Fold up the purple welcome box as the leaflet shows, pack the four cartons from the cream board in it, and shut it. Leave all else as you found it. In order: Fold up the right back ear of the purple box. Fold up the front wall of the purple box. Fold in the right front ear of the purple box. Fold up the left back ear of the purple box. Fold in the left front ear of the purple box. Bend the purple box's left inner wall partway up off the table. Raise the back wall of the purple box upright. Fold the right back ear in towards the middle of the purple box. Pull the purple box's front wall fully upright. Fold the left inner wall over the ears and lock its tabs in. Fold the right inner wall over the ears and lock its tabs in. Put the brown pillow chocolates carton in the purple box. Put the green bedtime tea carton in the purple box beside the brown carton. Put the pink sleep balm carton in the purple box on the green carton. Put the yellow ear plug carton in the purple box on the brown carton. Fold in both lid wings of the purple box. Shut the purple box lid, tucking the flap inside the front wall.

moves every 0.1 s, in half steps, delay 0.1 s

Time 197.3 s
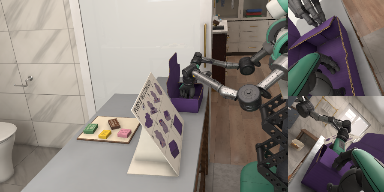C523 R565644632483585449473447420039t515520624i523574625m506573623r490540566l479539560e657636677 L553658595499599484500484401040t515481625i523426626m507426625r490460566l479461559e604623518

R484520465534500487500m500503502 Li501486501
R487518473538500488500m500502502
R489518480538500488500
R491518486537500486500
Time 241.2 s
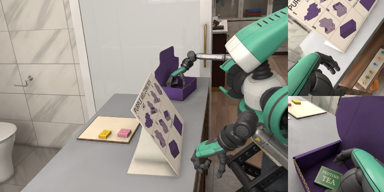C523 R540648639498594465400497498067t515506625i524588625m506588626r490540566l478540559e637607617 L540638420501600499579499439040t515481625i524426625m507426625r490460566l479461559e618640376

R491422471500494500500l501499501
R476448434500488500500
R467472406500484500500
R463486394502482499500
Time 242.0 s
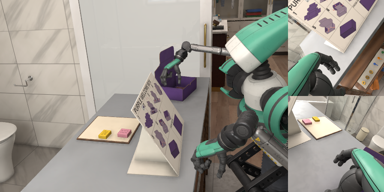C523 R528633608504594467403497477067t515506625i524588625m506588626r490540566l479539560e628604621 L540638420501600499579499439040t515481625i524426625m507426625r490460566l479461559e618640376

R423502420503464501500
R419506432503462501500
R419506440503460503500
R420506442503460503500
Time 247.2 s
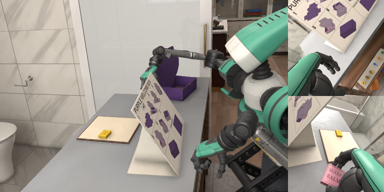C523 R506633586513597479415500448045t515515625i524575625m506575625r490543556l478542551e601606626 L540638420501600499579499439040t515481625i524426625m507426625r490460566l479461559e618640376

R578498559500538500500
R580498564499538498500
R577498574499532498500
R568498585502524499500
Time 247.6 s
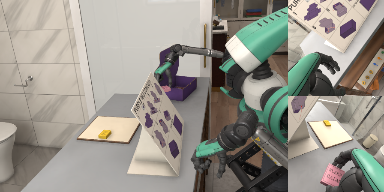C523 R524632600506597476403500476045t515515625i524575625m506575625r490543556l478542551e625605622 L540638420501600499579499439040t515481625i524426625m507426625r490460566l479461559e618640376

R557500597502516499500
R547500605
R540500605e511512494
R538504603499500498500e502514499
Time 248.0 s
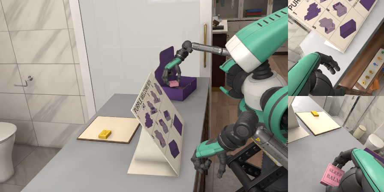C523 R535633621504597476402500483045t515515625i524575625m506575625r490543556l478542551e634606618 L540638420501600499579499439040t515481625i524426625m507426625r490460566l479461559e618640376

R530524585
R518554555
R509578529
R503584510
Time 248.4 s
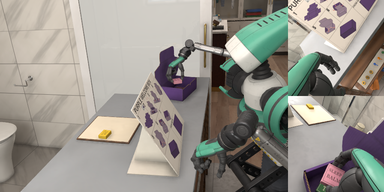C523 R539640634504597475401500483045t515515625i524575625m506575625r490543556l478542551e635609618 L540638420501600499579499439040t515481625i524426625m507426625r490460566l479461559e618640376

R501572502
R500550500
R500526500
hold
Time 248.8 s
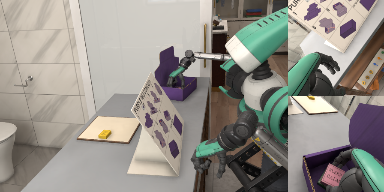C523 R540654635504597476401500483045t515515625i524575625m506575625r490543556l478542551e636611617 L540638420501600499579499439040t515481625i524426625m507426625r490460566l479461559e618640376

hold
hold
hold
Rt501506500i500497500m500497500
Rt499500500i500499500m500499500
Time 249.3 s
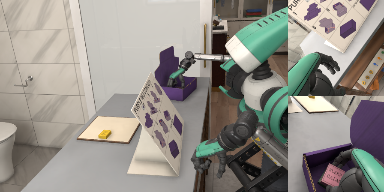C523 R540654635504597476401500483045t515515625i524575625m506575625r490543556l478542551e636611617 L540638420501600499579499439040t515481625i524426625m507426625r490460566l479461559e618640376

Rt500499500i500501500m500501500
Rt500499500i500502500m500502500
Rt500499500i500503500m500503500
Rt500498500i500503500m500503500
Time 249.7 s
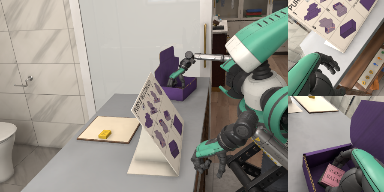C523 R540654635504597476401500483050t515512625i524578625m506578626r490543556l478542551e636611617 L540638420501600499579499439040t515481625i524426625m507426625r490460566l479461559e618640376

Rt500493500i500509500m500509500r500498504l500499503
Rt500490500i500512500m500512500
Rt500493500r500498507l501498506
Rr500500504l500499503
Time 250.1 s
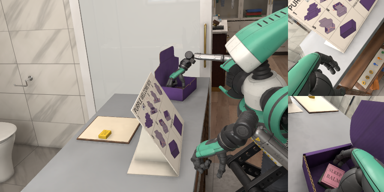C523 R540654635505597476401500483070t515504625i524589625m506589626r490541560l478540554e636611617 L540638420501600499579499439040t515481625i524426625m507426625r490460566l479461559e618640376

Rr500500504l500500503
Rr500500502l500500502
R500494500r500500502
R500484500r500500502
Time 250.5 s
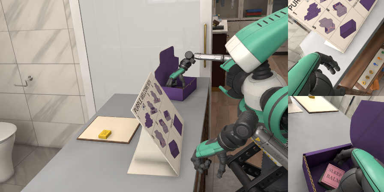C523 R540654635504597476401500483072t515503625i524590625m506590626r490541564l478540558e636611617 L540638420501600499579499439040t515481625i524426625m507426625r490460566l479461559e618640376

R500462500l501500501
R500436500r500499501
R498420488500498500500
R493418471501496502500l500499501
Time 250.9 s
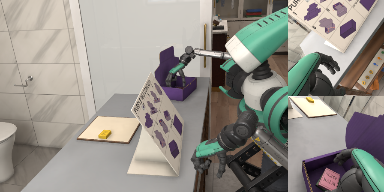C523 R539640633504597476402500482072t515503625i524590625m506590626r490540566l479540559e635608618 L540638420501600499579499439040t515481625i524426625m507426625r490460566l479461559e618640376

R485436442503492503500
R476464413503490503500e496502501
R466486395503486503500
R455494395504486505500
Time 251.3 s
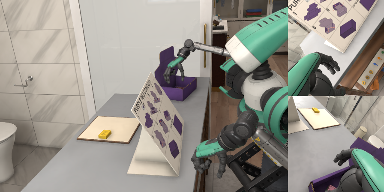C523 R533633615504598480404498474072t515503625i524590625m506590626r490540566l479539560e633608618 L540638420501600499579499439040t515481625i524426625m507426625r490460566l479461559e617640376

R441498403504486505500
R426502415502486506500
R413504425502486506500
R405506434504486505500
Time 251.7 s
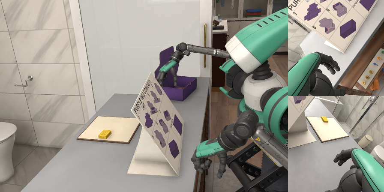C523 R519633600503598482406496465072t515503625i524590625m506590626r490540566l479539560e621606623 L540638420501600499579499439040t515481625i524426625m507426625r490460566l479461559e617640376

R402506437504486507500
R402506439502486508500
R403508441504484507500
R399510442505480509500
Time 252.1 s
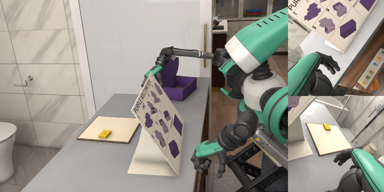C523 R496635585501599486412494453072t515503625i524590625m506590626r490540566l479539560e598606626 L540638420501600499579499439040t515481625i524426625m507426625r490460566l479461559e617640376

R398514445508476510500
R399518449511470513500
R404520449511468513500e397510466
R407520453511466513500e405506459
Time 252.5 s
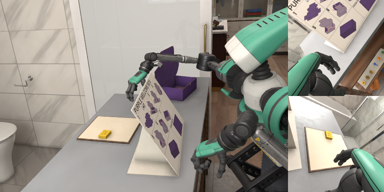C523 R477639576497600491423492437072t515503625i524590625m506590626r490540566l479539560e574609621 L540638420501600499579499439040t515481625i524426625m507426625r490460566l479461559e618640376

R411518447511464515500
R416522437511466515500
R424518422509468514500
R435514410508472512500
